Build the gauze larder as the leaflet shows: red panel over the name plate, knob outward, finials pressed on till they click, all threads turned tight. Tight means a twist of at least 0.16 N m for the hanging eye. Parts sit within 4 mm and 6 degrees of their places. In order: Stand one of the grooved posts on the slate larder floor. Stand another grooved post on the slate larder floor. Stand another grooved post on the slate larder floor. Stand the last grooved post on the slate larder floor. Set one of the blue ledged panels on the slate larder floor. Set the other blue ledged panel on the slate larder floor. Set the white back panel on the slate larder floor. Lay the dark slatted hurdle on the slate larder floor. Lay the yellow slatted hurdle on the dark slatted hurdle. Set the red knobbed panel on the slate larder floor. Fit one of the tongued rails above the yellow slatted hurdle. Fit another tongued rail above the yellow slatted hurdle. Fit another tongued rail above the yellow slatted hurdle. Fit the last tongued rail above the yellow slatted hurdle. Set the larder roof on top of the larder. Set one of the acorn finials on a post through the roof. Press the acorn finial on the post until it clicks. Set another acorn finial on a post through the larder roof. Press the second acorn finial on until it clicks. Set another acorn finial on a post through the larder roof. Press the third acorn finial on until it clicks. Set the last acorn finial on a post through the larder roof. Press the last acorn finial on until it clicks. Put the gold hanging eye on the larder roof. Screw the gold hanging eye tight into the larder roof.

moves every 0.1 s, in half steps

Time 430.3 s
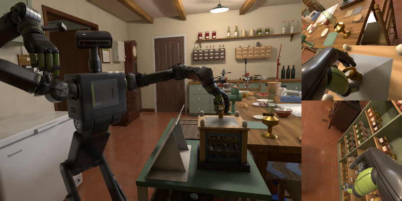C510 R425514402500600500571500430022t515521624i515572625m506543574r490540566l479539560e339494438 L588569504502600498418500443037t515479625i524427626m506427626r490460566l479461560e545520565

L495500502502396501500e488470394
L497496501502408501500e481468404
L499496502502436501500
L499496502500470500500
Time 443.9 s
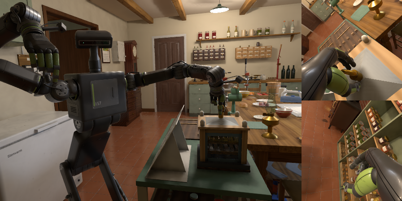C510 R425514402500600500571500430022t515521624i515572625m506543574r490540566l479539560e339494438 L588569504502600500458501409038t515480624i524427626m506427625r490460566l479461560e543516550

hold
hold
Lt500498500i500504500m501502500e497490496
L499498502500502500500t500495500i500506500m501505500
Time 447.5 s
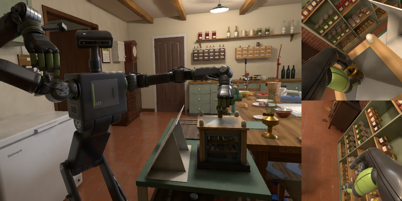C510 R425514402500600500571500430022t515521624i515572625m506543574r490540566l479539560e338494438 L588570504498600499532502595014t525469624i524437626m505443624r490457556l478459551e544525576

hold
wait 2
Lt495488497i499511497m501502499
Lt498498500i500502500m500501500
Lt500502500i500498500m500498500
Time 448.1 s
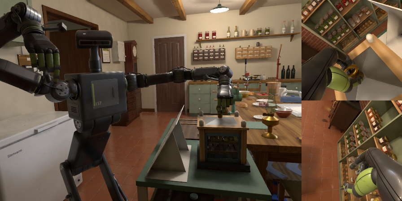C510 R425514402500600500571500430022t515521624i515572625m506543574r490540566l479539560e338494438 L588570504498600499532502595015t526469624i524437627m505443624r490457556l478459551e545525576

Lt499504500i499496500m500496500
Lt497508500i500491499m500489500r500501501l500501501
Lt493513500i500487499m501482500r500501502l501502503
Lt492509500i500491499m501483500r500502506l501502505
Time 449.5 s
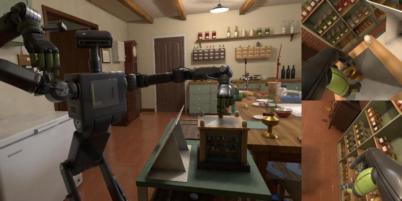C510 R425514402500600500571500430022t515521624i515572625m506543574r490540566l479539560e339494438 L588568504498600500533501594042t515482624i524425626m506425625r490460566l478461559e545525576

L496424500
L488424501501494498500e496466500
L467438498501476498500e487468541
L442456499502458501500
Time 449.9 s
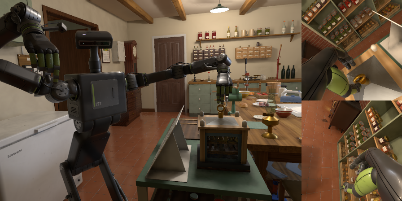C510 R425514402500600500571500430022t515521624i515572625m506543574r490540566l479539560e339494438 L585553504499600500526500597042t515482624i524425626m506425625r490460566l478461559e543518578

L421462499500446500500
L411464498501436498500
L403462496500430500500
L400462492500430500500
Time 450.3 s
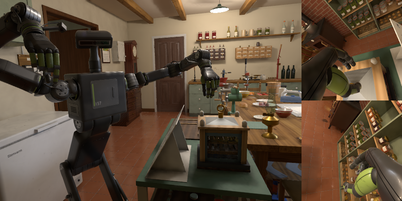C510 R425514403500600500571500430022t515521624i515572625m506543574r490540566l479539560e339494438 L570546504500600500488500599042t515482624i524425626m506425625r490460566l478461559e538517595

L402462493500430500500
L408464494500432500500
L421470495500442500500e494456486
L441476496500456500500e497458480
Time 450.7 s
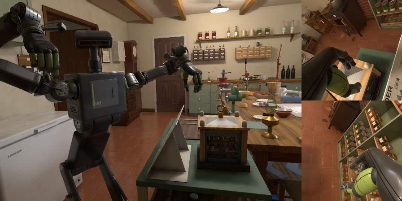C510 R425514402500600500571500430022t515521624i515572625m506543574r490540566l479539560e339494438 L548538502501600500438501579042t515482624i524425626m506425625r490460566l478461559e536511596

L464484499500472500500
L484494501
hold
hold
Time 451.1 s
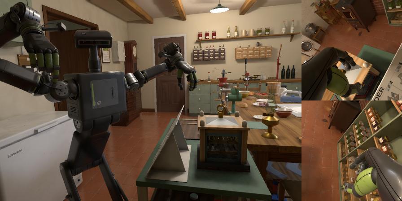C510 R425514402500600500571500430022t515521624i515572625m506543574r490540566l479539560e339494438 L543537502501600500429501570042t515482624i524425626m506425625r490460566l478461559e535507594

L501498503
hold
hold
hold
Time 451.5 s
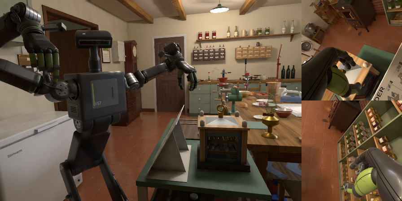C510 R425514402500600500571500430022t515521624i515572625m506543574r490540566l479539560e339494438 L543537502501600500429501570042t515482624i524425626m506425625r490460566l478461559e535507594

hold
hold
hold
hold
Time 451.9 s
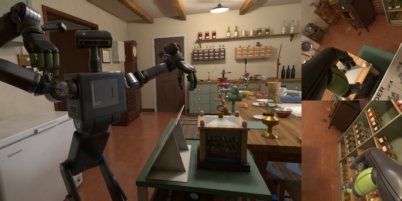C510 R425514402500600500571500430022t515521624i515572625m506543574r490540566l479539560e339494438 L543537502501600500429501570042t515482624i524425626m506425625r490460566l478461559e535507594

done
